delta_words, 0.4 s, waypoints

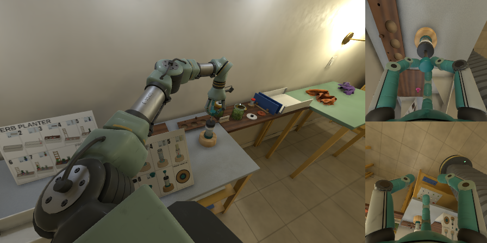R 615 373 42, 0 100 0, -96 0 -29, 55, tips 0 -36 147, 31 18 147, -31 18 147. L 173 424 594, -1 100 0, 80 1 -60, 26, tips 0 19 145, 14 -14 144, -22 -7 145. Base. Head 44 40. Camera 672, 0 64 77, 100 0 0

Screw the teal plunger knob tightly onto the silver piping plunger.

R away 1 tipaway 0 close 1t500500500i500500500m500500500 L left 1 down 12 cw 15 close 15t500480489i477520483m532513482 B500500500
